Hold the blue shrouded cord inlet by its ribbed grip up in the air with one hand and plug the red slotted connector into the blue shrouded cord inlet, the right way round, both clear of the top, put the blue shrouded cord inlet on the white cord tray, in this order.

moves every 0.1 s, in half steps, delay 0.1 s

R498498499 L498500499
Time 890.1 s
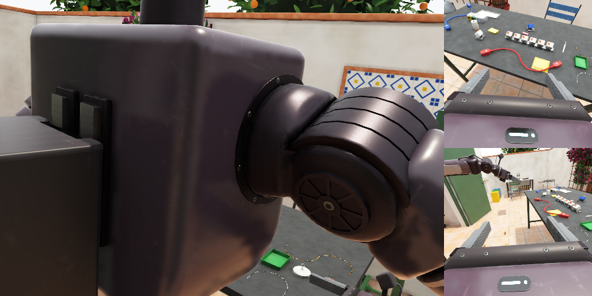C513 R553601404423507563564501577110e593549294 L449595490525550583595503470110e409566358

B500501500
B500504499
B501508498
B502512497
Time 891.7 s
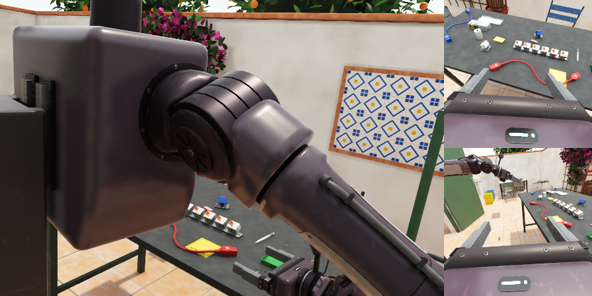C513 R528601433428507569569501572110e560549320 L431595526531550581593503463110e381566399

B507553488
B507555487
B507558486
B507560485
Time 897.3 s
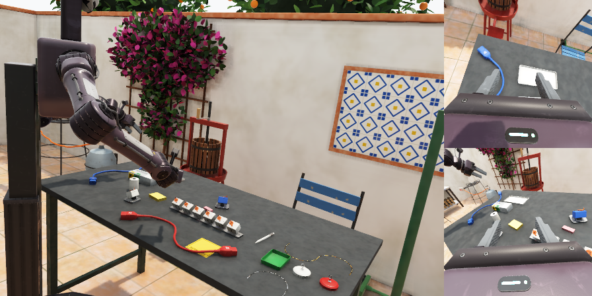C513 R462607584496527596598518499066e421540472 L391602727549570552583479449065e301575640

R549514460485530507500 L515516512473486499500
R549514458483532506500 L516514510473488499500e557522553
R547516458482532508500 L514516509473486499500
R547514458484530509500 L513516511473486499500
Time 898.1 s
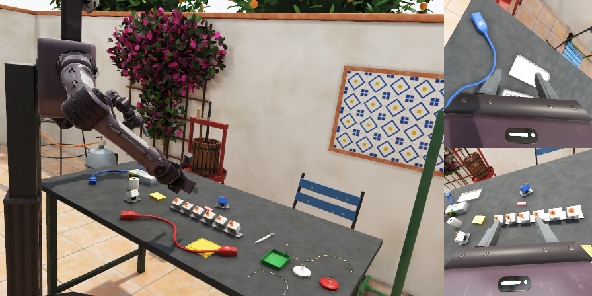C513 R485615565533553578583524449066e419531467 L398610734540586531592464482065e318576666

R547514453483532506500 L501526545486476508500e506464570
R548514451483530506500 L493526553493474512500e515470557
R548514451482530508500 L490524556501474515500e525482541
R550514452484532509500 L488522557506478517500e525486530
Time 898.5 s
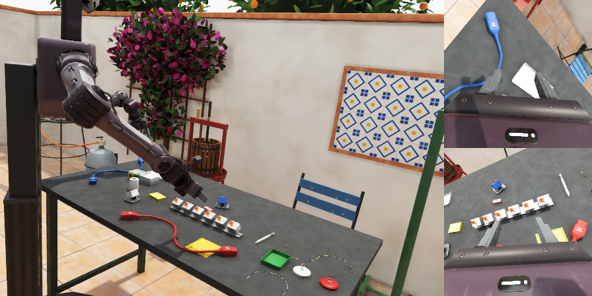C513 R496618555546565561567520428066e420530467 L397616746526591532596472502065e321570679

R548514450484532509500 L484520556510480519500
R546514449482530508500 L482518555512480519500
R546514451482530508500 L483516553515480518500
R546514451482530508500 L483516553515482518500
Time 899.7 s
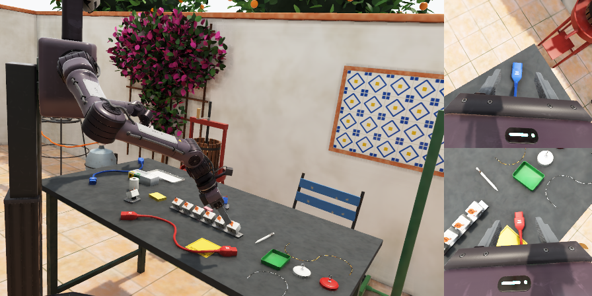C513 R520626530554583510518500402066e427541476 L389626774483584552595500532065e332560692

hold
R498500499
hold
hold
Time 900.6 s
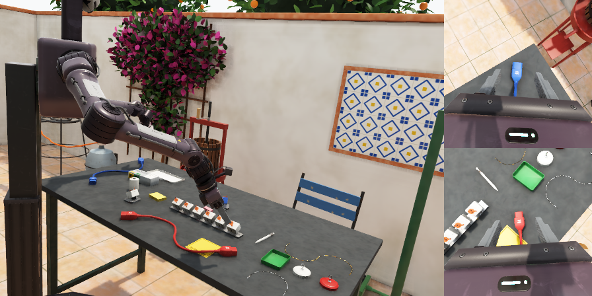C513 R520626530554583510518500402066e427541476 L389626773483584552595500531065e332560692

R498516499e503522503 L496514499e504520499
R498532499e503536503 L499532497e506534500
R499544497e502546505 L498544499e506540500
R499548497e502548505 L498548499e506540502
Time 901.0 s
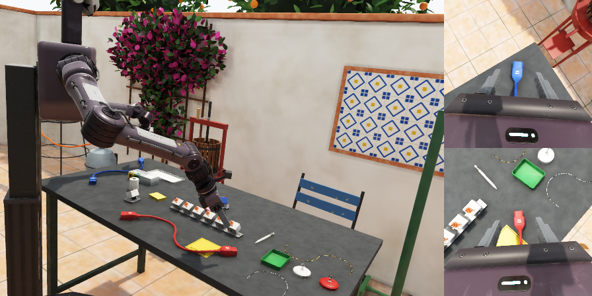C513 R520631530554583510518500402066e427548476 L389631773483584552595500531065e332567692

R498544499e502546505 L499544497e506540502
R498534499e501542503 L499532497e504540501
R499518497e502532501 L498518499e504534499
hold
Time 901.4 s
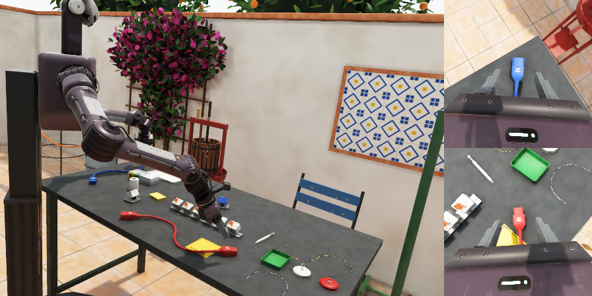C513 R520640530554583510518500402066e427556476 L389640773483584552595500531065e332576692

hold
hold
hold
hold
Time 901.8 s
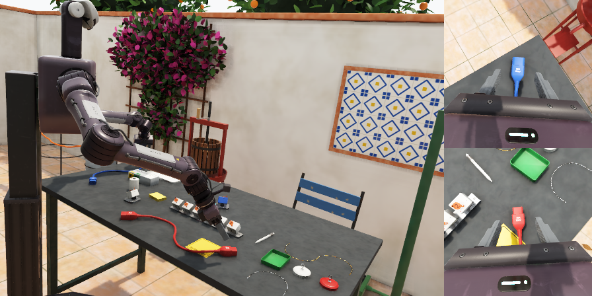C513 R520641530554583510518500402066e427556476 L389641773483584552595500531065e332576692

R500518500 L497514503
R502536501 L495534507
R504548499 L497546509
R508552501 L496552511502500501500
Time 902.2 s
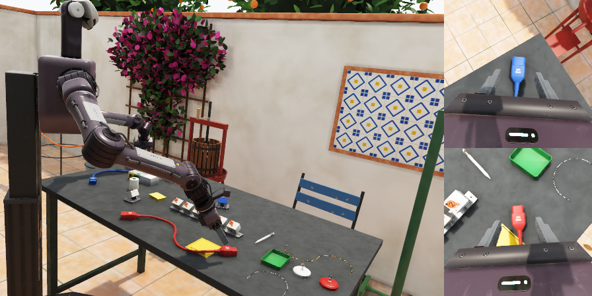C513 R521648530554583510518500402066e428560479 L389647775483584552595500532065e334575693

R508550501 L496550511
R508542501500498500484 L495542507500500500485
R506532500 L496532505
R503524499 L497522503
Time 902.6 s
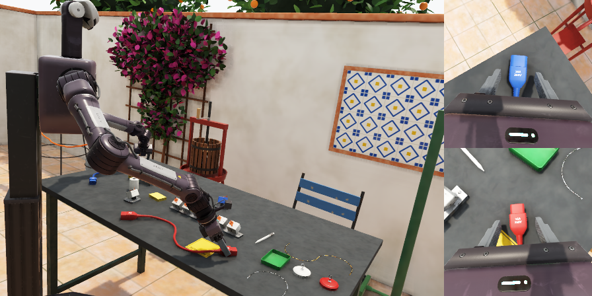C513 R523657531554584510519500402066e429566484 L388657778482583552595501532065e338576693

R498512499 L496510499
L497502497
hold
R499498497500502500460 L499498497500500500460
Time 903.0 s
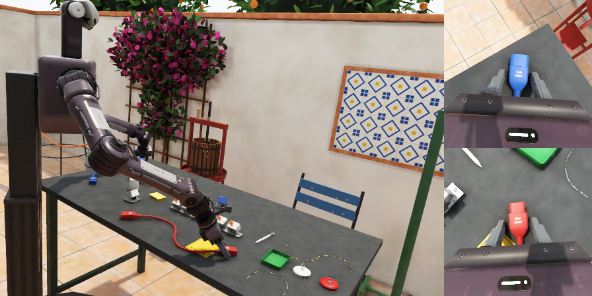C513 R523659531554583511519500402050e429566484 L388659778482583552595500532050e339576693

R499500497500502500460 L501498498500500500460
R500500500500500500464 L501498498500500500464
R498500499
hold
hold
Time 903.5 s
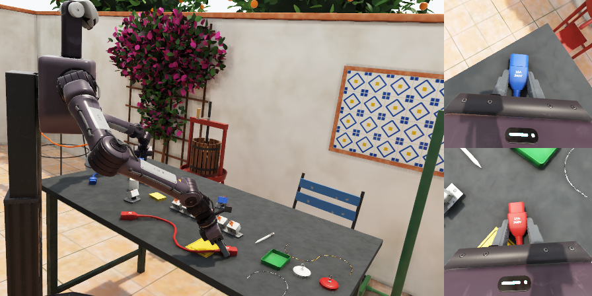C513 R524659531554584510519500402032e429567485 L388659778482583552595501531033e339576693

hold
hold
hold
L496498499
hold
L496498499
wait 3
R498476499 L499470497
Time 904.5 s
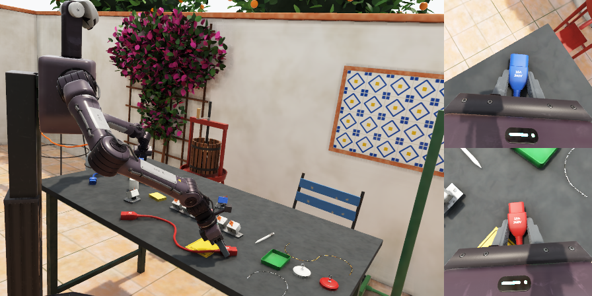C513 R523659531554584510519500402032e429567485 L388659778482583552595501532033e339576693

R497450503500498500500 L501438496503504499500
R493428512501496498500 L507414494504514499500
R488418521501492498500 L512402491506522502500
R486412527501490498500 L516396491508528503500
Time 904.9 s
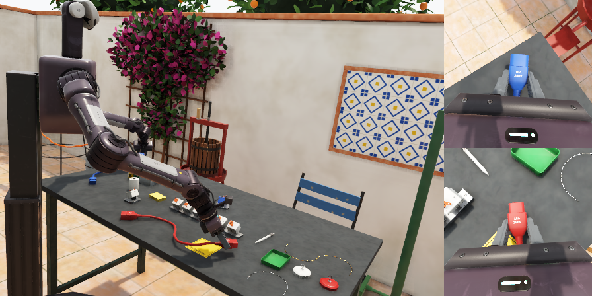C513 R522648533554583511521500402032e428560479 L390645777486582556597499524033e330572694

R486414531501490498500 L518396492508530503500e463478508
R486414533501490498500 L521396490509532503500e468476507
R485416535501488498500 L521396489510534502500e471470511
R483416534501488496500 L521398489510534502500e474468512
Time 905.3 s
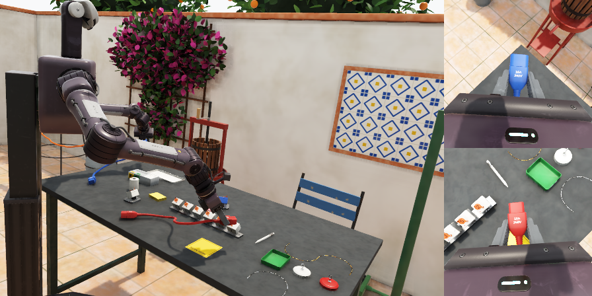C513 R519628541555582516529499404032e429553476 L394622775499577563600501501033e321566696

R482414536501488496500 L521398489509534503500e478466513
R482414536501488498500 L521400489509536503500e483466511
R482416536501488498500 L522400487509536503500
R482416536501486498500 L521402484508534501500
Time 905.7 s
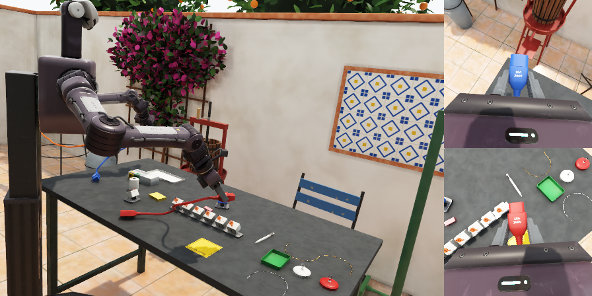C513 R516609549555580521538499407032e430548475 L399600773515572567596504474033e315558698

R482416536501486498500 L521404484508534501500
R481416535501488498500 L522408480509534503500
R480418537501486498500 L524410475509534503500
R480420542499484497500 L526416469508534503500
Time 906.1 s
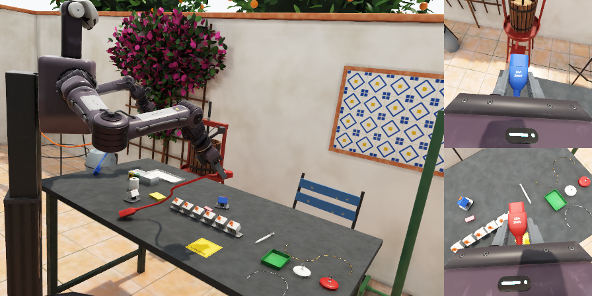C513 R512591557555579527547498412032e434547477 L405579769532568566586508450033e314554700

R478420543499484497500e536490530 L526422465508534503500
R475422546499482497500e535472526 L526428458508536503500
R473424550499478496500e533462525 L525436454508536503500
R470428553499476496500e533458525 L527442450508534503500e498466510
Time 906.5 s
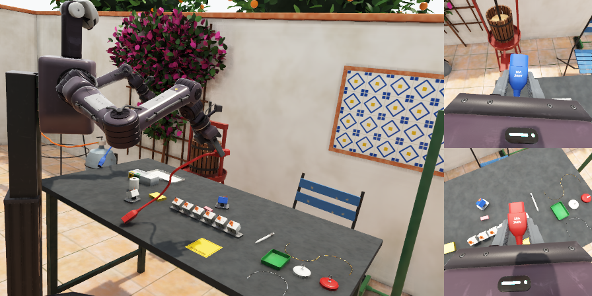C513 R507573568553578534558495419032e441541482 L411563761548565559569513429033e314551701

R469432555497474497500e532454529 L529450445506534502500e496462511
R468438559495472496500e531452531 L529456438505536504500e497462509
R465444560495470496500e527452531 L530462436505536504500e501468509
R465452560495470496500e523454530 L529470434505534504500e499472508
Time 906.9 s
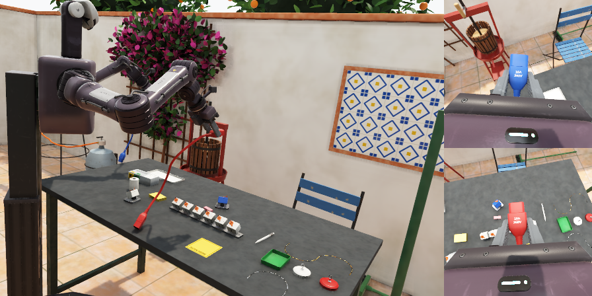C513 R500559581548577542574491433032e447531488 L418552749561563547548518414033e313545703

R467458556495470496500e521458529 L528474429505534504500e504476508
R467464554496470494500e519458530 L528476429505536504500e504476508
R466470553495470496500e515458529 L528478429505536504500e504472508
R466472552495470496500e512456530 L526480429505536504500
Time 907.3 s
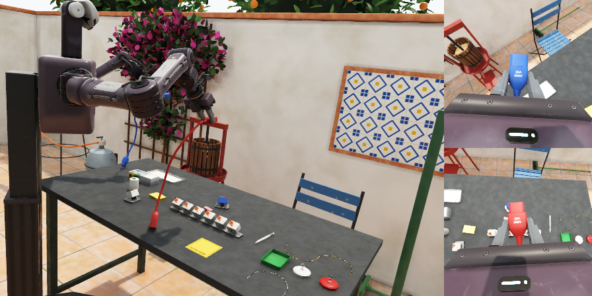C513 R493551595541577549586485452032e451521494 L425547734570564532523522405033e314540704

R469472550495468496500e511458529 L525478431505536504500
R467472550495468496500e508454531 L525480432505536504500
R467474550493470495500e507450534 L525480431505536504500
R468474548494470493500e505454538 L524478430505534504500
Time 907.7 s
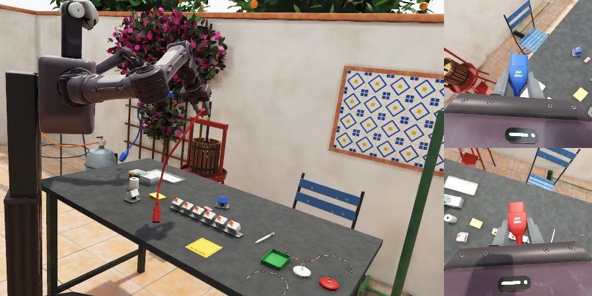C513 R486545607531578554595480475032e452510501 L431543719575565514495526404033e316533706

R468474548493470495500e508466541 L524478430505534504500
R468474548495470496500 L524480430505536504500
R467474550495470496500 L524480430505536504500
R467474550493470495500 L524478430503536503500
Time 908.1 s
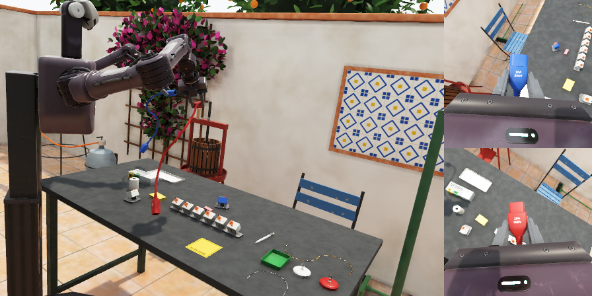C513 R479540619521580557597475499032e454504510 L437539704574567496469529410033e318521707

R467472550493470495500 L524478430503536503500
R465472549494470493500e496460552 L522478429505534504500
R465472549494470493500e490454552 L522478427506534502500
R466472547495470496500e490462556 L523476425506536502500
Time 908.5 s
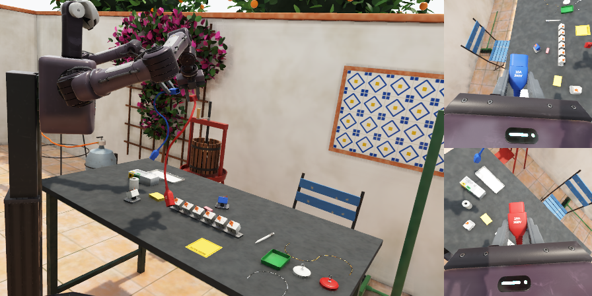C513 R472534631511582557593471523032e454496522 L443535688568570478445530422033e324507706

R468474548495470496500 L522478427506536502500
R472476543495474496500 L523480432506532502500
R474478537495478496500 L520480439504526501500
R478482530495482496500 L515482448504522501500
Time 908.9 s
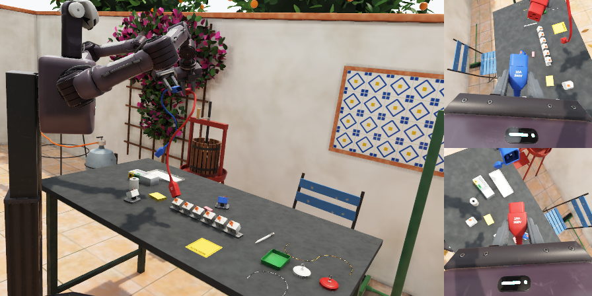C513 R466529642501584555585470543032e451490534 L449531673559572464426531440033e332495703

R481486523497486497500 L511486459504518501500
R488490510 L505492476502510501500
L500496489
hold
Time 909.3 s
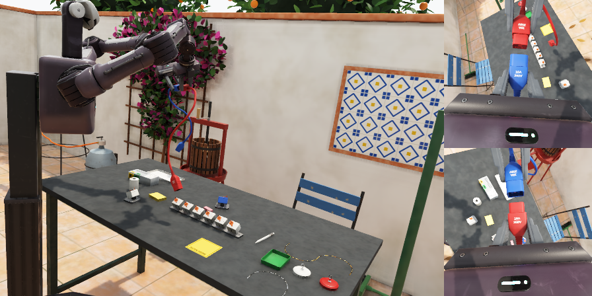C513 R463526647498585553581469551032e450488538 L451529667554573459420531449033e335491701

hold
R498498495498500499500
hold
hold
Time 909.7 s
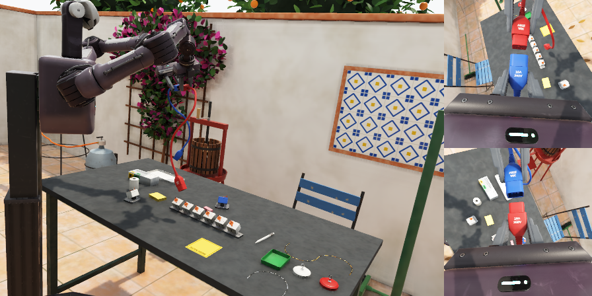C513 R463526647499585553580469551032e450488539 L451529666555573459420531449033e335492701

hold
hold
hold
hold
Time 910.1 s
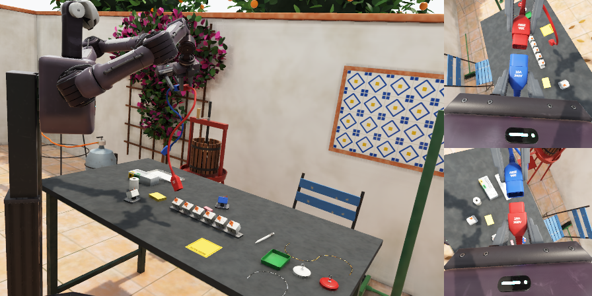C513 R463526647499585553581469551032e450488539 L451529667555573459420531448033e335492701

hold
hold
hold
hold
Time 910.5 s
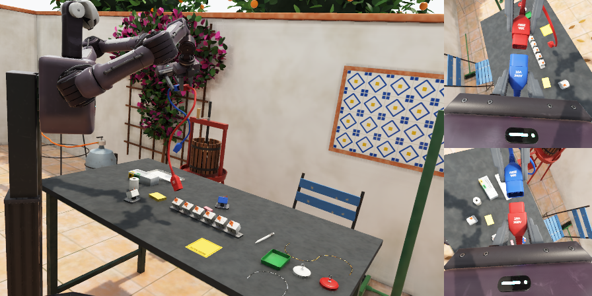C513 R463526647499585553581469551032e450488539 L451529667555573459420531449033e335492701

hold
hold
hold
hold
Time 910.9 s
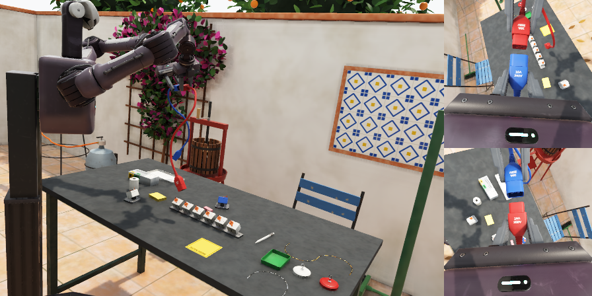C513 R463526647499585553581469551032e450488539 L451529667555573459420531449033e335492701

hold
hold
hold
hold
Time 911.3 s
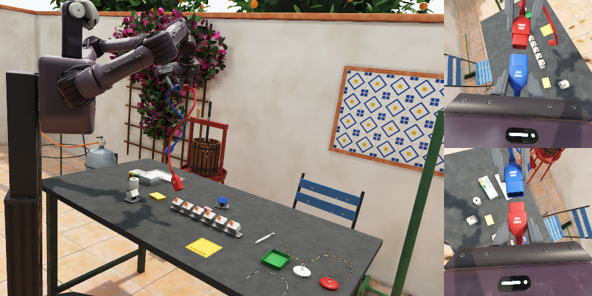C513 R463526647499585553581469551032e450488539 L451529667555573459420531448033e335492701

hold
hold
hold
hold
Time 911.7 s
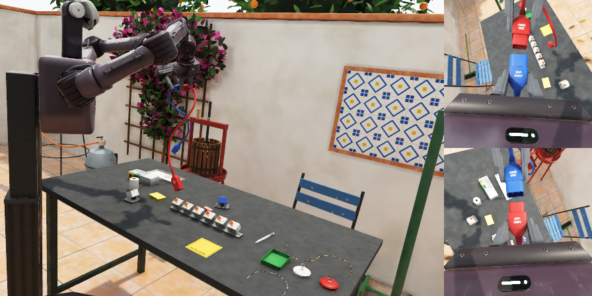C513 R463526647499585553581469551032e450488539 L451529667555573459420531449033e335492701

hold
hold
hold
hold
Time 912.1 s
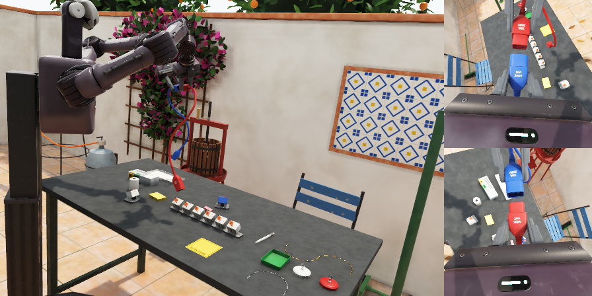C513 R463526647499585553581469551032e450488539 L451529667555573459420531449033e335492701

hold
hold
hold
hold
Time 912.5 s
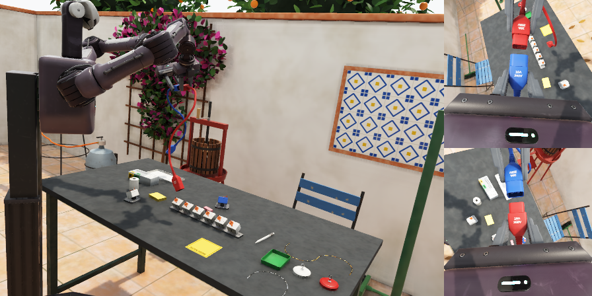C513 R463526647499585553581469551032e450488539 L451529667555573459420531448033e335492701

hold
hold
hold
hold
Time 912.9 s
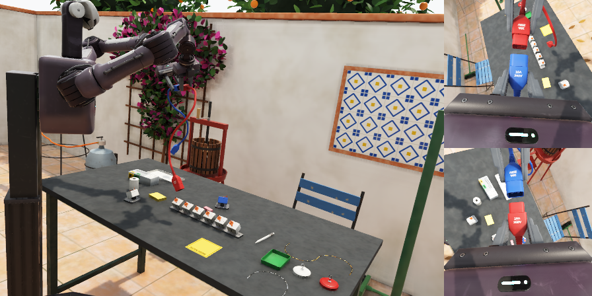C513 R463526647499585553581469551032e450488539 L451529667555573459420531449033e335492701

hold
hold
hold
hold
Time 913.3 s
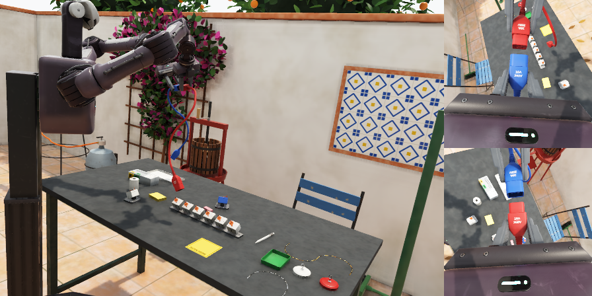C513 R463526647499585553581469551032e450488539 L451529667555573459420531449033e335492701

hold
hold
hold
hold
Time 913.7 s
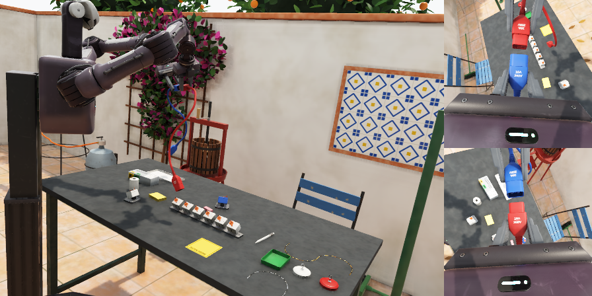C513 R463526647499585553581469551032e450488539 L451529667555573459420531448033e335492701

hold
hold
hold
hold
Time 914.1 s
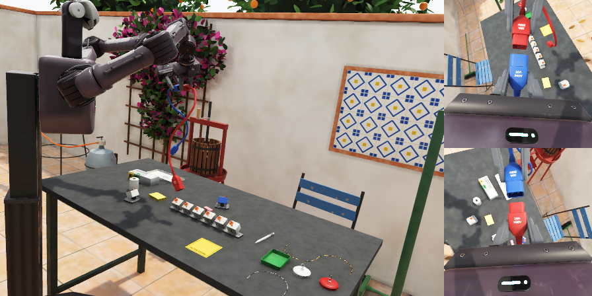C513 R463526647499585553581469551032e450488539 L451529667555573459420531448033e335492701

hold
hold
hold
hold
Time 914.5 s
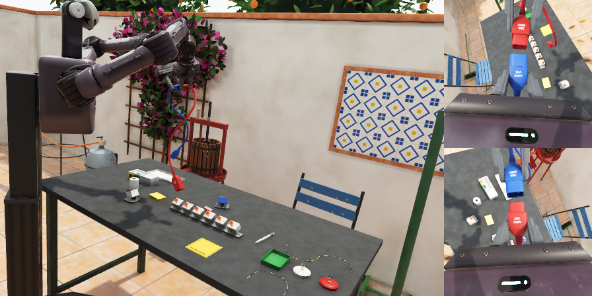C513 R463526647499585553581469551032e450488539 L451529667555573459420531449033e335492701

hold
hold
hold
hold
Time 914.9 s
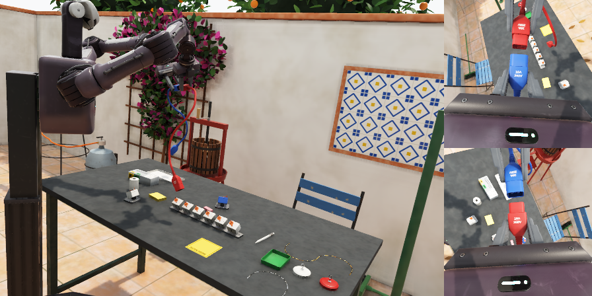C513 R463526647499585553581469551032e450488539 L451529667555573459420531448033e335492701

hold
hold
hold
hold
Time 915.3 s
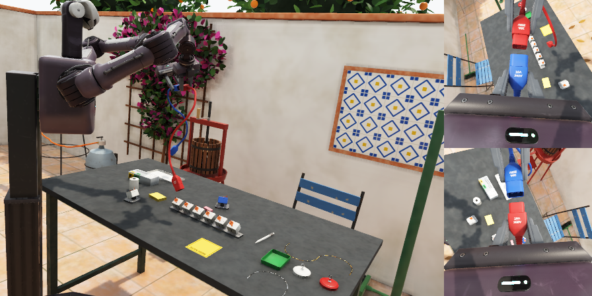C513 R463526647499585553581469551032e450488539 L451529667555573459420531448033e335492701

hold
hold
hold
hold
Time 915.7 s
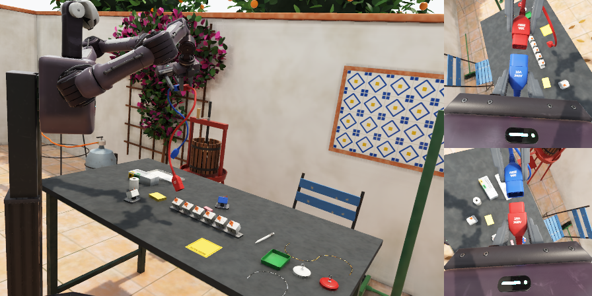C513 R463526647499585553581469551032e450488539 L451529667555573459420531449033e335492701

hold
hold
hold
hold
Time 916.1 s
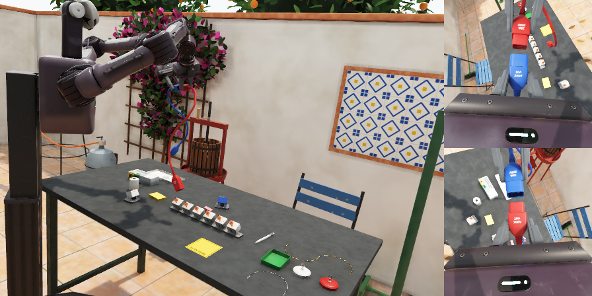C513 R463526647499585553581469551032e450488539 L451529667555573459420531448033e335492701

hold
hold
hold
hold
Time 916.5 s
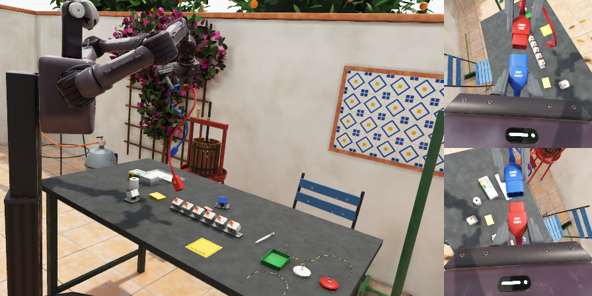C513 R463526647499585553581469551032e450488539 L451529667555573459420531448033e335492701

hold
hold
hold
R494500504498496499500
